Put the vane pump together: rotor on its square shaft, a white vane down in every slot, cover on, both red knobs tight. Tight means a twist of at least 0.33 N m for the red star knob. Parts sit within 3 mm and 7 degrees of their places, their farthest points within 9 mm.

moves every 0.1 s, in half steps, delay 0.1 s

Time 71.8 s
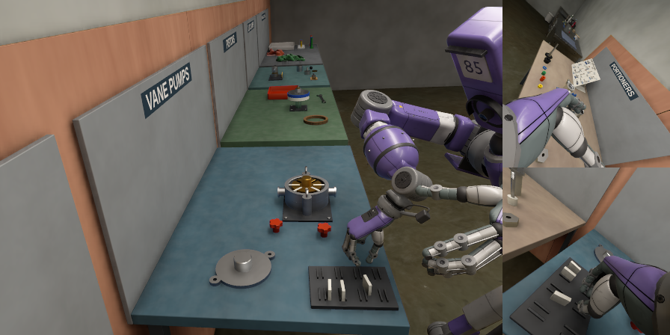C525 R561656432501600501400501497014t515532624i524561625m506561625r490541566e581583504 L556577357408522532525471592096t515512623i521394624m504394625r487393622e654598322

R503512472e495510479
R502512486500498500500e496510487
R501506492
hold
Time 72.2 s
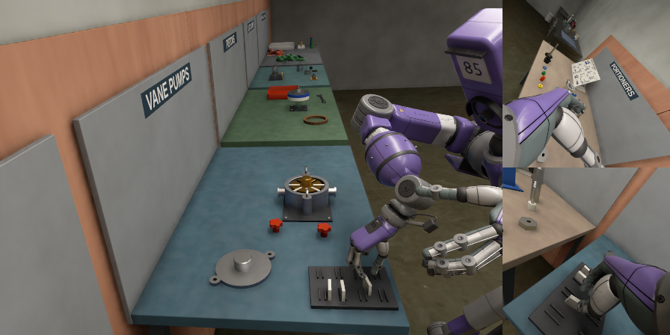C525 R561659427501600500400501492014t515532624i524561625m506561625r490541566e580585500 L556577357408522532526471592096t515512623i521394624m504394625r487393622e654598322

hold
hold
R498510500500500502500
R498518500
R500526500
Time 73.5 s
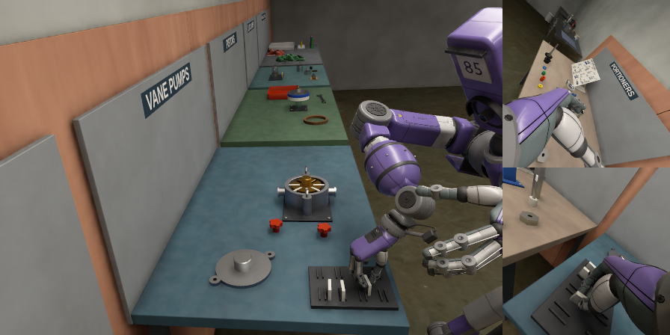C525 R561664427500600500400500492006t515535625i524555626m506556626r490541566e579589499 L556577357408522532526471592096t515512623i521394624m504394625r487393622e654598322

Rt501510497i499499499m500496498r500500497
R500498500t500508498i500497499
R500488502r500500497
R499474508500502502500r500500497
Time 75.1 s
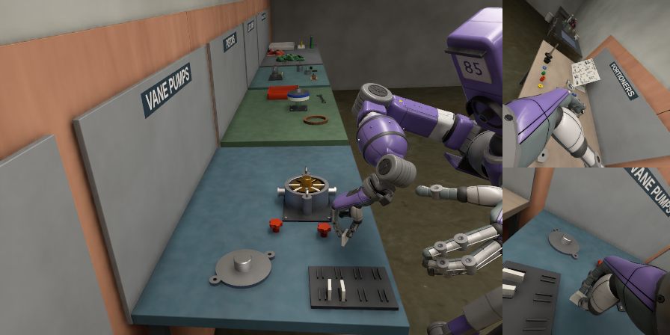C525 R553650461498600502416497554004t515537624i524556625m507555626r490542558e586580519 L556577357408522532526471592096t515512623i521394624m504394625r487393622e654598322

R484484570502540500500e514488527
R485484568502540500500
R485486568502540500500
R485484568502540502500
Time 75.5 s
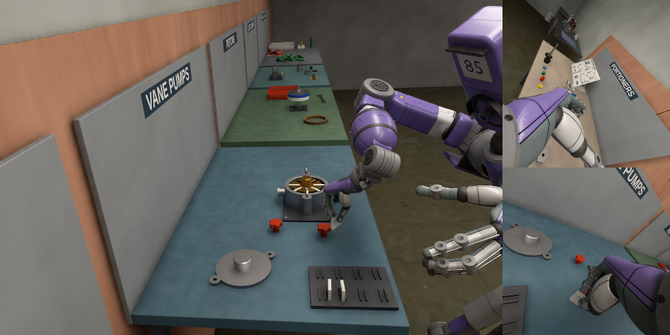C525 R550646476498600503435496576004t515537624i524556625m507555626r490542558e589578525 L556577357408522532526471592096t515512623i521394624m504394625r487393622e655598322

R484484570502540502500e516490525
R485484568502538502500e520474515
R485484568502538500500e518478515
R484484570502540500500e515490519
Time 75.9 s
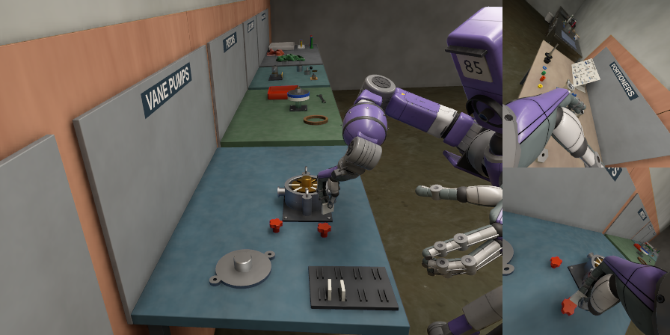C525 R547643490497600504459495591004t515537624i524556625m507555626r490542558e592575530 L556577357408522532526471592096t515512623i521394624m504394625r487393622e654598322

R484486570502540500500
R484486570502540502500
R484484570502540502500
R485484568502538502500
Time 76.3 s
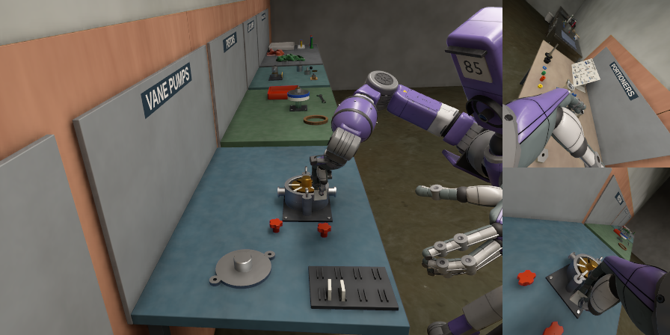C525 R544640505498600506486494599004t515537624i524556625m507555626r490542558e595576534 L556577357408522532526471592096t515512623i521394624m504394625r487393622e654598322

R484484570502540502500
R485486568502540502500
R484486570502540500500
R485486568502538500500
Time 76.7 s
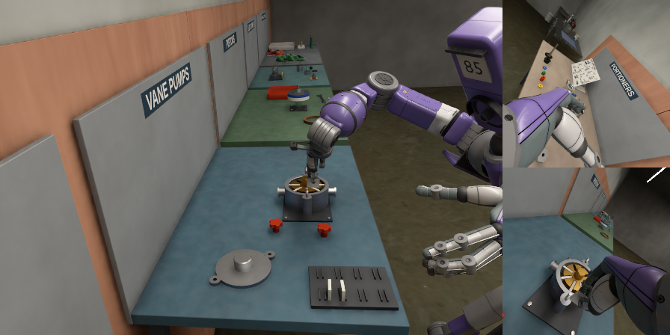C525 R541637519499600507515494599004t515537624i524556625m507555626r490542558e596577536 L556577357408522532526471592096t515512623i521394624m504394625r487393622e654598322

R485484568502538502500
R484484570502538502500
R484486570502540502500
R484488570502540502500
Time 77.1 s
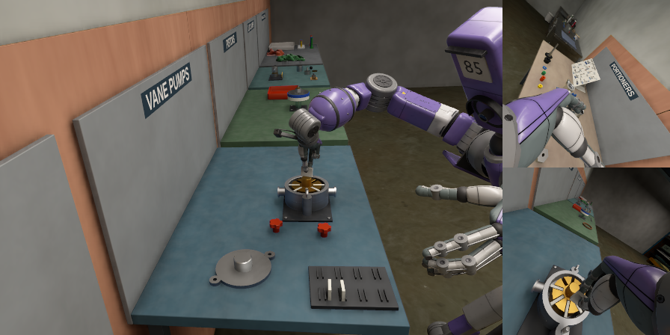C525 R538633534500600507542493591004t515537624i524556625m507555626r490542558e595579537 L556577357408522532526471592096t515512623i521394624m504394625r487393622e654598322

R483498566502538502500e484514485
R485508566502538502500e479518480
R487524557502536502500
R491536541502530500500
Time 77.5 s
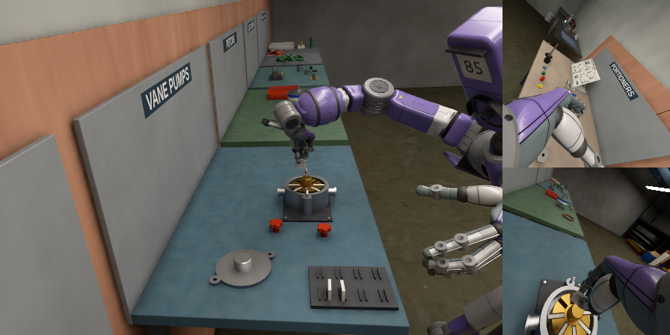C525 R535634548501600507565494575004t515537624i524556625m507555626r490542558e591583533 L556577357408522532526471592096t515512623i521394624m504394625r487393622e654598322

R494542527502524500500
R496538513502516502500
R497530504
R500524502
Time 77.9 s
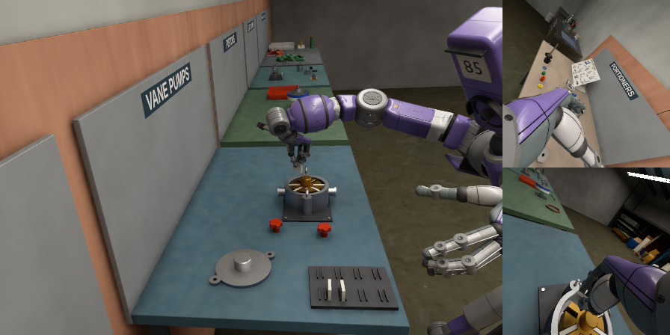C525 R534642553501600508576494564004t515537624i524556625m507555626r490542558e588590531 L556577357408522532526471592096t515512623i521394624m504394625r487393622e654598322

R500514500500500500500
R500506500
hold
hold
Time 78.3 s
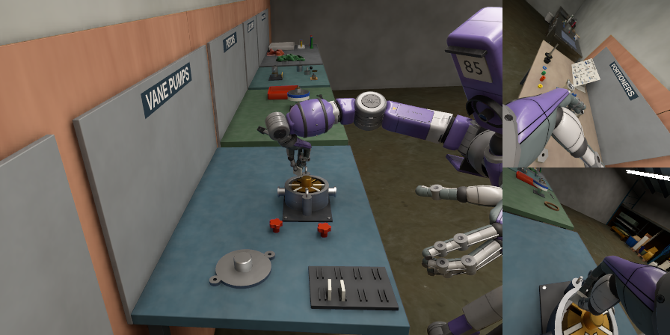C525 R534644553501600508576494564004t515537624i524556625m507555626r490542558e588591531 L556577357408522532526471592096t515512623i521394624m504394625r487393622e654598322

R500508500
R498516500498498500500
R498522500496498501500
R498522498496498501500
R500520498
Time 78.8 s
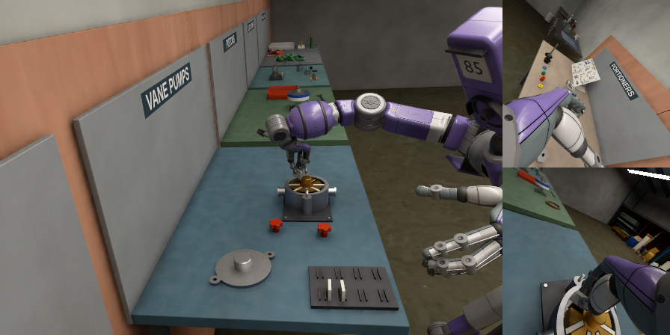C525 R534647553501600506576495565004t515537624i524556625m507555626r490542558e588592532 L556577357408522532526471592096t515512623i521394624m504394625r487393622e654598322

R500516500498500500500
R500512502496500497500
R500512500494500497500
R500514502495500495500t502507498m499496498r500501499
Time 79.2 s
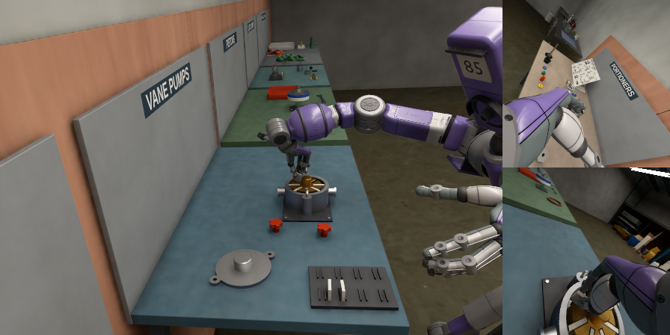C525 R534650552502600504576496565004t515537624i523556625m507555626r490542558e587594532 L556577357408522532526471592096t515512623i521394624m504394625r487393622e654598322

R498512502495500495500
R498508502
hold
hold
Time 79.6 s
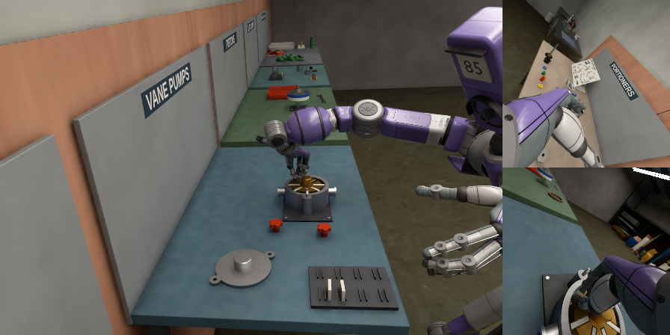C525 R533653553504600501576496565004t516537624i523556625m506555626r490543557e586597530 L556577357408522532526471592096t515512623i521394624m504394625r487393622e654598322

hold
R500502500t500503499i500499499m500498499
R500506500t499500500i500499500m500499500
R500508500t500499500i500501500m500501500
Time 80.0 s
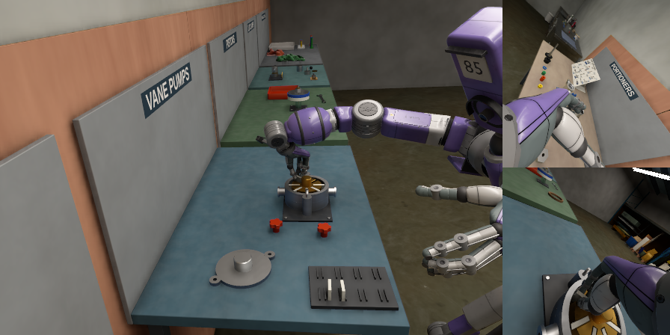C525 R533653553504600501576496565004t516536624i524557625m506555626r490543557e586597530 L556577357408522532526471592096t515512623i521394624m504394625r487393622e654598322

Rt500499500i500502500m500502500
R500488498t500498500i500503500m500503500
R501468496500496500500t500497500i500503500m500503500
R502446488500486500500m500504500r500499502
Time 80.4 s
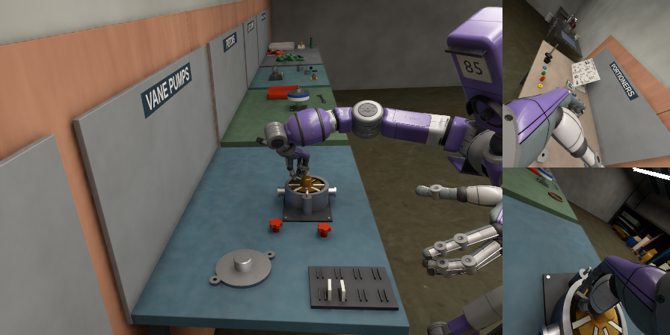C525 R533652552504600501575496566009t515534625i524559625m506558626r490543557e586595530 L556577357408522532526471592096t515512623i521394624m504394625r487393622e654598322

R502436478500476500500i500502500r500499505
R501448458498468500500r500498506
R502468438498462500500r500499505
R502492427498460500500r500499504
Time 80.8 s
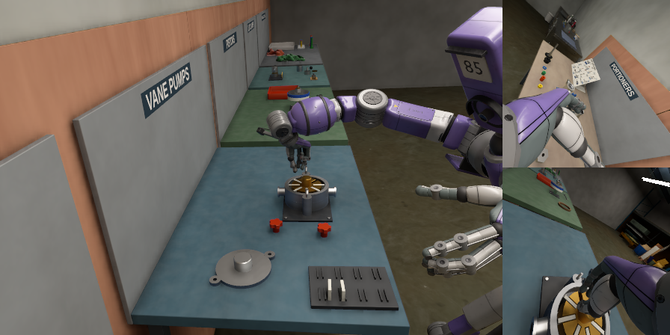C525 R534641546504600502562496578014t515532625i524561625m506561626r490541562e590586534 L556577357408522532526471592096t515512623i521394624m504394625r487393622e654598322

R503502421498460500500
R503508417498460500500e503480494
R503508419498462500500r500500501e500480488
R503508419498462500500
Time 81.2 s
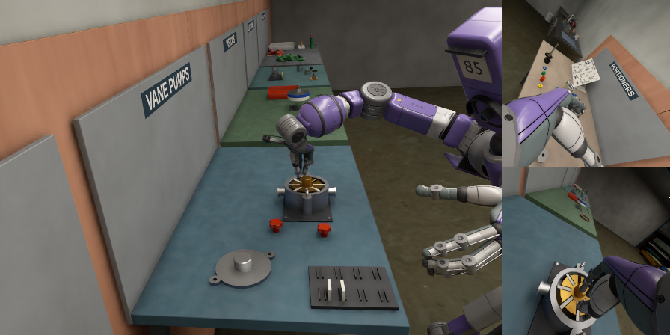C525 R534642530503600502537497593014t515532625i524561625m506561626r490540565e591582533 L556577357408522532526471592096t515512623i521394624m504394625r487393622e654598322

R503508419498460500500
R501506419498460500500
R501506419498460500500
R503508419498460500500
